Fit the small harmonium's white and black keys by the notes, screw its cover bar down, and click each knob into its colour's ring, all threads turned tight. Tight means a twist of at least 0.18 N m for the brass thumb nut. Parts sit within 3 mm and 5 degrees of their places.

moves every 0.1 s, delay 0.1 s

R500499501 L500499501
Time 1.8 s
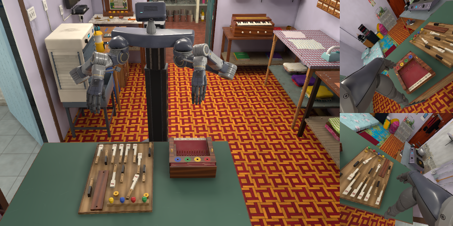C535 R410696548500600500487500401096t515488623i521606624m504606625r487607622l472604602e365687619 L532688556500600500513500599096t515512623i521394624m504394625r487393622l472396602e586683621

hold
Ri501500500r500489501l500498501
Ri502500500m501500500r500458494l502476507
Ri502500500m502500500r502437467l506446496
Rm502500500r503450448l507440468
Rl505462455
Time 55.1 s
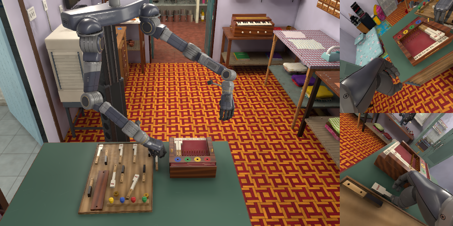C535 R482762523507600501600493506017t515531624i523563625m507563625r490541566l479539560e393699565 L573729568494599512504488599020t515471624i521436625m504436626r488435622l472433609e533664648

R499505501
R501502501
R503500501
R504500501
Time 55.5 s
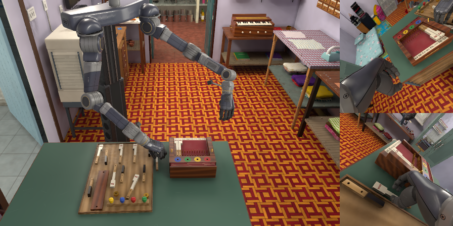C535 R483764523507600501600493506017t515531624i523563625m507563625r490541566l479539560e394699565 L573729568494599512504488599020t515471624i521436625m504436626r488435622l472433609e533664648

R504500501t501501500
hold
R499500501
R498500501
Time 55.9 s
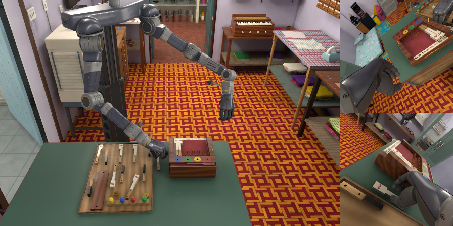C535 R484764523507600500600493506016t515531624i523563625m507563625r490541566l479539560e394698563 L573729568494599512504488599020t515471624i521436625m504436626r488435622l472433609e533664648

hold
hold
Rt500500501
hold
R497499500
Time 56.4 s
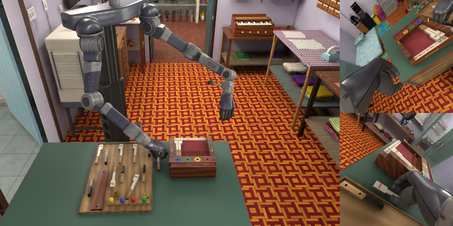C535 R484764523507600501600493506016t515531625i523563625m507563625r490541566l479539560e394698564 L573729568494599512504488599020t515471624i521436625m504436626r488435622l472433609e533664648

R496499499
R496501500t500500499
R498504500500499500500
R499506500
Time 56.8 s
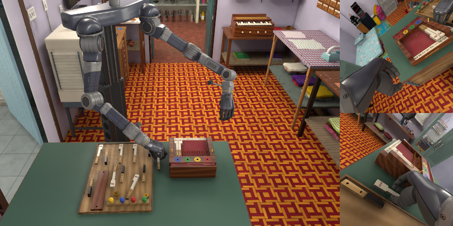C535 R483765523507600501600493506016t515532625i523563625m507563625r490541566l479539560e394698564 L573729568494599512504488599020t515471624i521436625m504436626r488435622l472433609e533664648

R499505500
R499503501
hold
hold
Rt500504500i500496500m500495500
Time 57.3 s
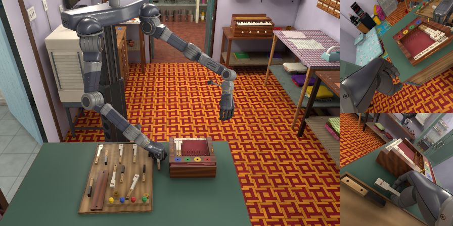C535 R483767523507600501600493506016t515531624i523563625m507563625r490541566l479539560e395698563 L573729568494599512504488599020t515471624i521436625m504436626r488435622l472433609e533664648

hold
Ri500495500m500495500
Ri500495500m500495500
Rt499500500i500499500m500499500
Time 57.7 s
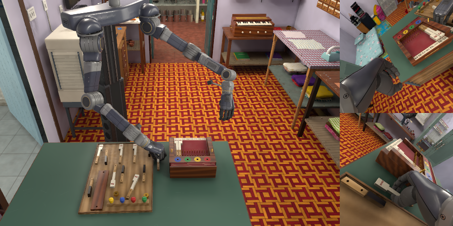C535 R483767523507600501600493506010t515534624i524559626m507558626r490541566l479539560e395698563 L573729568494599512504488599020t515471624i521436625m504436626r488435622l472433609e533664648

Rt500505499i500499499m500498499r500500499
Rt501510497i499497498m499497497r500500497l500500498
Rt501513496i499495498m499495497l501500497
R499499501r500500497
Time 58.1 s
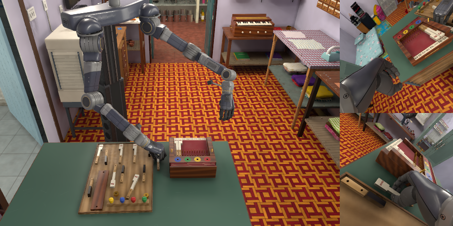C535 R483767523507600501600493506008t515535624i523558625m506558625r490541564l479539558e395698563 L573729568494599512504488599020t515471624i521436625m504436626r488435622l472433609e533664648

R499497501i499494498m500494498r500500497l501501497
R499493501
R499487500r500500497l500500498
R500478500l500500498
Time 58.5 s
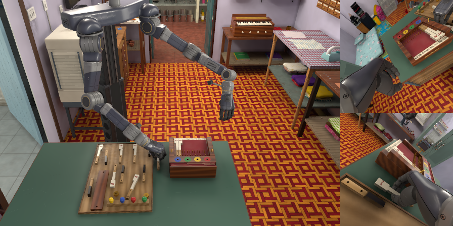C535 R483765523507600501600493506008t515535624i523558625m506557625r491541561l479540555e394698564 L573729568494599512504488599020t515471624i521436625m504436626r488435622l472433609e533664648

R502467501r499500497l500500498
R507460503500501500500
R515457504r500501498l500501498e502495485
R524457506500501500500e507491476
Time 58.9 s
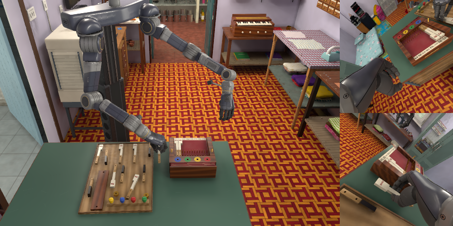C535 R485750523507600501600493505008t515535624i523558625m507557625r490540558l479540553e393698564 L573729568494599512504488599020t515471624i521436625m504436626r488435622l472433609e533664648

R530461507500502500500
R536468509500502500500r499501499l500501499
R542477509500503500500
R544487510500503499500
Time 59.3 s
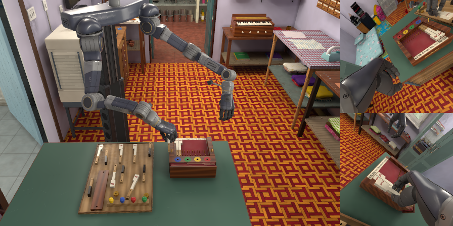C535 R500735526506600500600494503008t515535624i523558625m507557625r490542557l478541551e398694554 L573729568494599512504488599020t515471624i521436625m504436626r488435622l472433609e533664648

R542497510500502499500r500501499
R533505508500502499500
R520511505
R510515503
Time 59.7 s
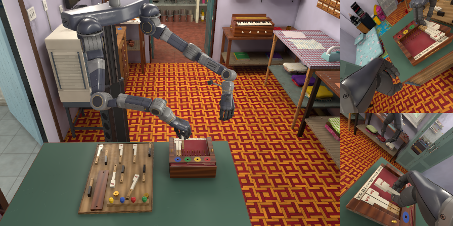C535 R517735529507600500600493500008t515535624i523558625m507557625r490543556l478542551e411689547 L573729568494599512504488599020t515471624i521436625m504436626r488435622l472433609e533664648

R503517501
R500517501500501500500
R498516500
R499511500
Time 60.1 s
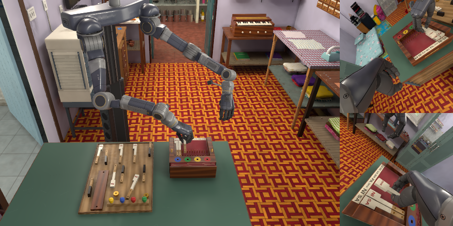C535 R519742529507600500600493499008t515535624i523558625m507557625r490543556l478542551e415689547 L573729568494599512504488599020t515471624i521436625m504436626r488435622l472433609e533664648

hold
hold
R498499501
hold
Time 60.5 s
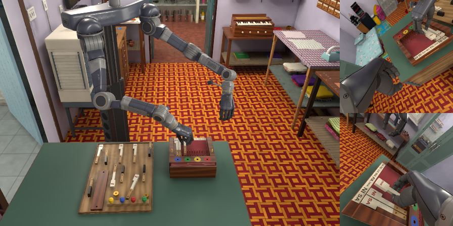C535 R519744529507600500600493499008t515535624i523558625m507557625r490543556l478542551e415689548 L573729568494599512504488599020t515471624i521436625m504436626r488435622l472433609e533664648

hold
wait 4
R499500500499499499500
R499501501499498499500
R499502501
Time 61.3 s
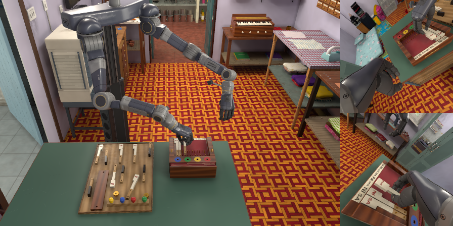C535 R519744529507600499600493500008t515535624i523558625m507557625r490543556l478542551e415689548 L573729568494599512504488599020t515471624i521436625m504436626r488435622l472433609e533664648

R499502501
R499502500499499499500
R499502501
R499503501500500500500
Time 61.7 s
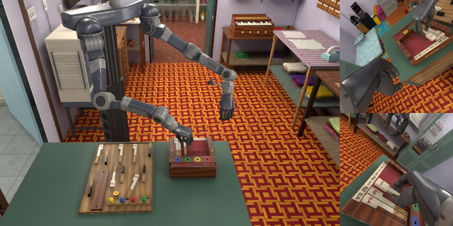C535 R519746529508600499600492501008t515535624i523558625m507557625r490543556l478542551e415689548 L573729568494599512504488599020t515471624i521436625m504436626r488435622l472433609e533664648

R499504501
R499504500
R499504500
R498503500500499500500
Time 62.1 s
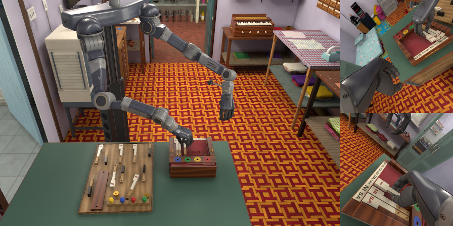C535 R519748529508600499600492501008t515535624i523558625m506557625r490543556l478542551e415689549 L573729568494599512504488599020t515471624i521436625m504436626r488435622l472433609e533664648

R498501500500498500500
R498499500
hold
hold
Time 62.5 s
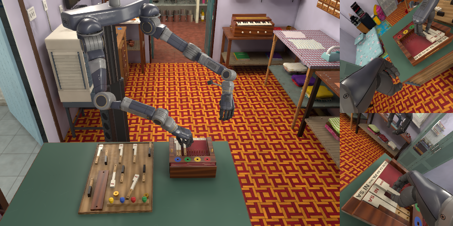C535 R519748529508600499600492503008t515535624i523558625m507557625r490543556l478542551e415689549 L573729568494599512504488599020t515471624i521436625m504436626r488435622l472433609e533664648

hold
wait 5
R499500501t500506498i500497499m500497498
Rt500501500i500499500m500499500
Rt500499500i500501500m500501500
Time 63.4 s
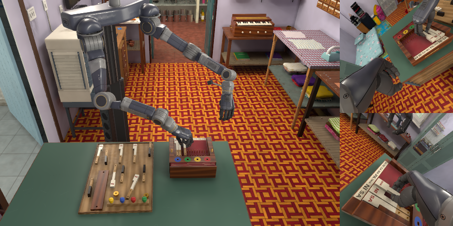C535 R519748529508600499600492503008t515534624i524558625m507557625r490543556l478542551e415689549 L573729568494599512504488599020t515471624i521436625m504436626r488435622l472433609e533664648

R499498500t500498500i500503500m500503500
R499491500t500497500i500504500m500504500
R498483500t500496500i500504500m500504500e498497494
R497473500t500498500i500503500m500504500r500498502l500499501e496496492
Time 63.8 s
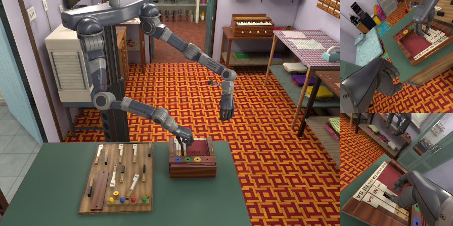C535 R519746529508600499600492503015t515531624i524561625m507561625r490543556l478542551e415689548 L573729568494599512504488599020t515471624i521436625m504436626r488435622l472433609e533664648

R494466497t500499500i500502500r500498506l501498505e495496492
R484471487500502500500r500499505l500499504e489498494
R474481477500504500500r500500503l500499503
R466491470501504500500r500500502l500500502
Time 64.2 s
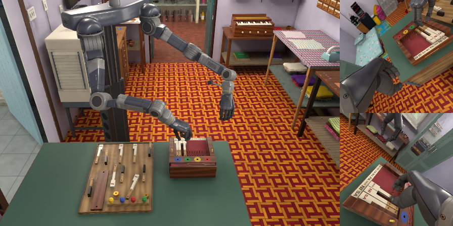C535 R514734525508600499600492501019t515530624i524564625m507564625r490541561l478540555e411688546 L573729568494599512504488599020t515471624i521436625m504436626r488435622l472433609e533664648

R462497467501505500500r500500502
R461500466500505501500r500500502l501500502
R462502466500505501500r500500502
R462505466500505500500r500500502l500500502
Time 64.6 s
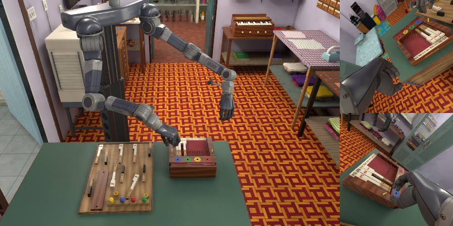C535 R498733511508600499599492493020t515530624i524564625m507564625r490541563l479540557e401691548 L573729568494599512504488599020t515471624i521436625m504436626r488435622l472433609e533664648

R462509467500505500500r500500502e484500500
R463512467500505501500r500500502
R464515467500505501500
R464519468500504500500l501499501
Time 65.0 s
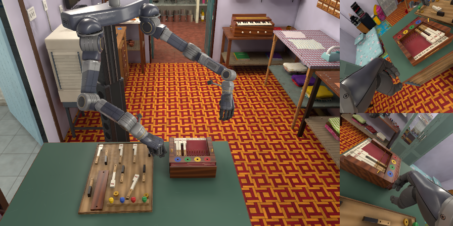C535 R481737496507600499599493486020t515530624i524564625m507564625r490541566l478540559e394691549 L573729568494599512504488599020t515471624i521436625m504436626r488435622l472433609e533664648

R465521469500504500500
R468522471500505500500
R470522474500504500500
R476518479500503501500
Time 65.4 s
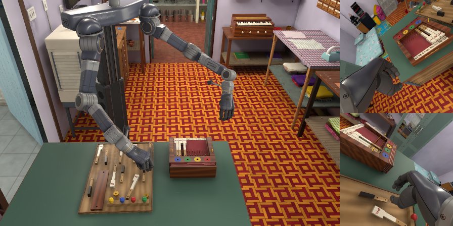C535 R466747483508600499597492479020t515530624i524564625m507564625r490541566l479539560e391691549 L573729568494599512504488599020t515471624i521436625m504436626r488435622l472433609e533664648

R482513485499503501500
R488508491499502500500
R492505495
R496502497
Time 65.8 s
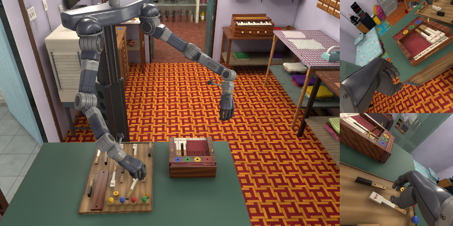C535 R459753477507600498597493476020t515530624i524564625m507564625r490541566l479539560e391690547 L573729568494599512504488599020t515471624i521436625m504436626r488435622l472433609e533664648

R498500499
R498500499
hold
hold
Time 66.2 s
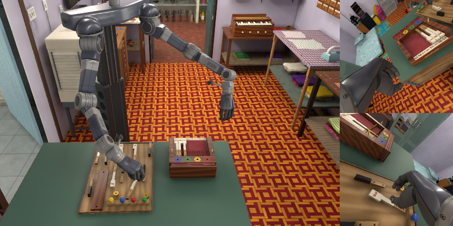C535 R458754476507600498597493476020t515530624i524564625m507564625r490541566l479539560e391689546 L573729568494599512504488599020t515471624i521436625m504436626r488435622l472433609e533664648

hold
R495504501
R490509499
R489511499500501500500
R491510499
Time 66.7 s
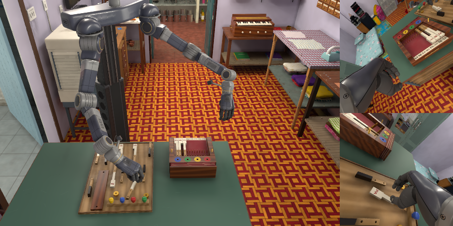C535 R456756475507600498597493476020t515530624i524564625m507564625r490541566l479539560e391689546 L573729568494599512504488599020t515471624i521436625m504436626r488435622l472433609e533664648

R494509500
R498509500
R499510501
R499510501
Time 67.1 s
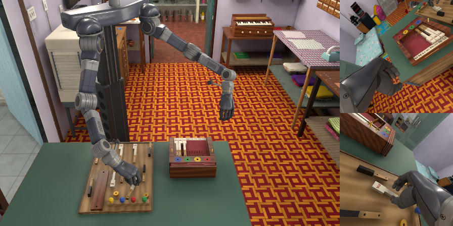C535 R453760475507600498597493475020t515530624i524564625m507564625r490541566l479539560e392689546 L573729568494599512504488599020t515471624i521436625m504436626r488435622l472433609e533664648

R500508501
R500505501
R499503502
hold
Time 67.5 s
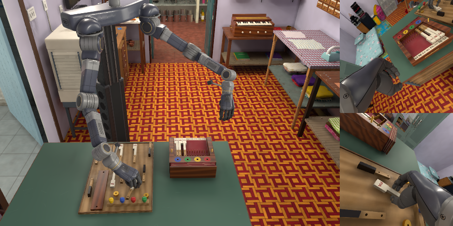C535 R453764475507600498597493475020t515530624i524564625m507564625r490541566l479539560e394689545 L573729568494599512504488599020t515471624i521436625m504436626r488435622l472433609e533664648

hold
Rt500505500i500496500m500495500
hold
Rt500505500i500495500m500495500
Rt500505500i500495500m500494500
